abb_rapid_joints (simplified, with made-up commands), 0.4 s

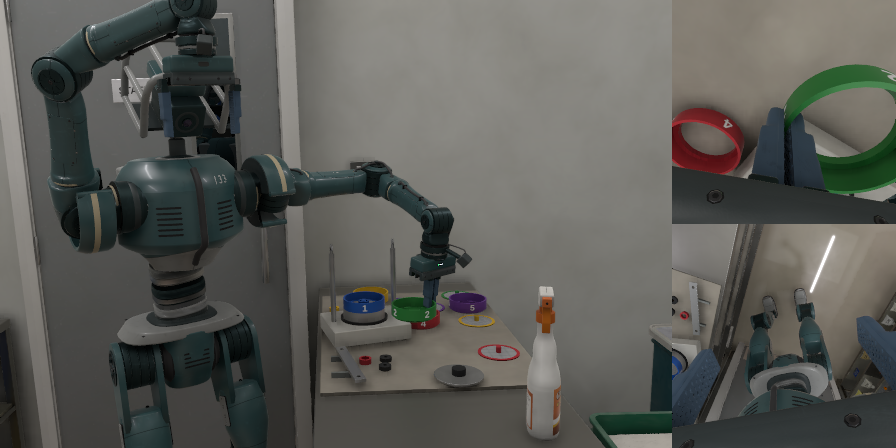R joints 156 8 -129 63 -24 106 -140, 408 -84 572, 0 0 -100, 0 -100 0, 110. L joints 57 92 -72 102 89 -84 13, 322 504 122, -14 0 -99, 4 -100 -1, 3. Torso joints 490. Base. Camera 1465 -500 601, -83 53 -18, 55 84 -3
T_ROB_R: MoveAbsJ [156.3,8.4,-129.1,62.9,-24.4,106.2,-140.0], v10, fine, tool0;
T_ROB_R: g_MoveTo 110.0;
T_ROB_L: MoveAbsJ [57.5,91.7,-71.6,102.2,89.4,-83.9,13.0], v10, fine, tool0;
T_ROB_L: g_MoveTo 3.0;
Set_torso [489.9];
Set_base [0.0,0.0,0.0];

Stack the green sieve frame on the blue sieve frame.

T_ROB_R: MoveAbsJ [156.3,8.3,-129.1,62.5,-24.4,106.5,-140.1], v10, fine, tool0;
T_ROB_L: MoveAbsJ [61.3,102.3,-72.8,119.6,89.2,-85.4,-2.9], v200, fine, tool0;
T_ROB_L: g_MoveTo 0.3;
Set_torso [488.4];
Set_base [-0.2,-0.1,0.0];
